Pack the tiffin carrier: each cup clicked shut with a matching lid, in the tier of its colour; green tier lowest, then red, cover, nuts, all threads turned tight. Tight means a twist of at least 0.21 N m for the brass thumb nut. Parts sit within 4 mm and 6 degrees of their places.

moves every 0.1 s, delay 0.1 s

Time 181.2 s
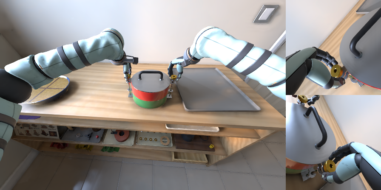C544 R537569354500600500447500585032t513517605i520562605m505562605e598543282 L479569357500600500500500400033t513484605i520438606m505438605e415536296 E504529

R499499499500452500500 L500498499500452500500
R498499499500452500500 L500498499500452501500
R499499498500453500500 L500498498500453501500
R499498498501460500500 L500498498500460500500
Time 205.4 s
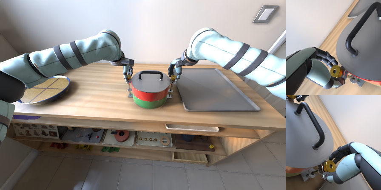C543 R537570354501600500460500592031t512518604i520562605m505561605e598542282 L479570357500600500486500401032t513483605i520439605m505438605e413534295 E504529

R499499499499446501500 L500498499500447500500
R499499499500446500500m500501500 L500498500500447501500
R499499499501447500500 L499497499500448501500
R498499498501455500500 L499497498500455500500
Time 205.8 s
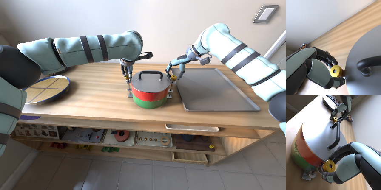C544 R537570354500600499406500534031t513517604i520561605m505561605e590548287 L479571358500600500562500421032t513483605i520439605m505438605e431524297 E504529

R498499498501465500500 L500497498500465500500
R498498497500481499500 L500497498500481500500
R499498497500494498500 L500497497500494500500
R500498497
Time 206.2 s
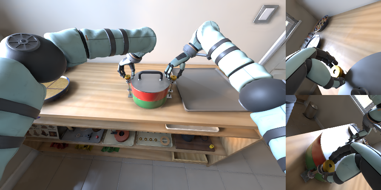C544 R536570354499600500401499483032t513517604i520561605m505562605e574544292 L479570358500600500592500462033t513483605i520438605m505438605e447521296 E504529

hold
Rt500502500i500497500m500497500 Lt500497500i500502500m500503500
R499498498500504500500t500505500i500495500m500495500 L499499498500504500500t500494500i500504500m500505500
R499498497500510500500i500495500m500495500 L499499497500510500500i500504500m500505500
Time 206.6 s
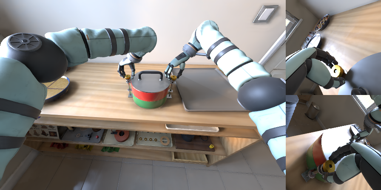C544 R537570354500600500402500482031t513518604i520561605m505561605e573544292 L479570357500600500593500463032t513483605i520439605m505439605e447521296 E504529

R500498497500521500500t500501500i500499500m500500499 L500498497500521500500t500496500i500504500m500504500
R500499497500532500500t501506499i500498499m500499499 L500498497500532500500t500494499i499502500m500503499
R500499497501543500500t502512497i499496498m500497498 L500499498500540500500t501488496i499505498m500506497
R500498498501550500500t502515496i499494498m500494498 L500499498500545500500t501483494i499509497m500509496
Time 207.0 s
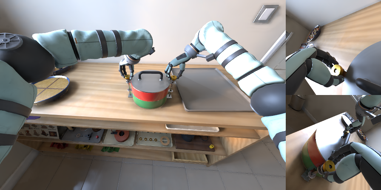C544 R537570354501600499401501513025t512519604i520557605m505558605e585548289 L479570357500600500577500437024t513478605i520441605m505442606e437521296 E504529

R500498498500553501500t503516495i499494498m500494498 L500498498500547499500
R499498498500553501500i499493498 L500498498500548499500t502484495i499510498m500511496
R499498498500553501500t503516495i499491498m499493498 L500498498500548500500
R499497498501553501500 L501498498500548500500
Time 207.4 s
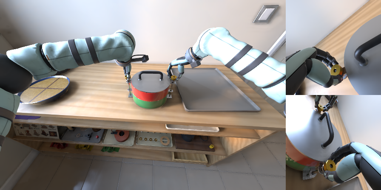C544 R537570354501600500439501579022t511522604i520557604m506557604e598545282 L479570357500600500518500402022t512476604i520442605m505442605e418530295 E504529

R500497498500554500500t504516496 L501498498500548500500
R500498498500554500500m500493498 L501498497500548500500
R500498498500554499500 L501498497499548500500
R500497497500553499500 L501498497499548500500
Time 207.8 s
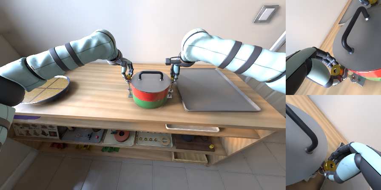C544 R537570353499600500515500599021t511523604i520556605m505556604e593534283 L479570357499600501449500414022t512477604i520443605m505443605e409540293 E504529

R500497497500545499500 L502498497499549499500
R500497497500534499500 L502498497499549499500
R500497497500520499500 L502498496500548500500
L502497496500547500500
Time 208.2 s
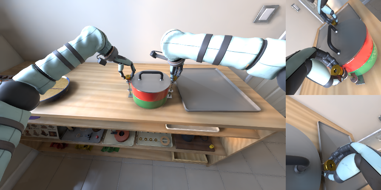C544 R537570353499600500572500569021t511523604i520557605m505557604e578525287 L479570357500600500405500470022t512477604i520443605m505443605e414547296 E504529

L502497496500541501500
Rt504512497i498492498m500494498 L502497495500532501500
Rt504510497i499493498m500495498 L501497495500518501500e535495504
hold
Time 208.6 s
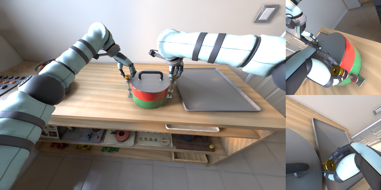C544 R537570353500600500577500564021t512523604i520557605m505557604e575524287 L479570357501600500404501529022t512477604i520443605m505443605e431544300 E504529

L501498495t503482495i499508498m499508497
Rt502510498
Rt502508498i499494499m500496499 Lt502486496i499506498m500506498
R500497498500496500500t501503500i499498500m500498500 L500498496500497500500t501495499i500502500m501502500
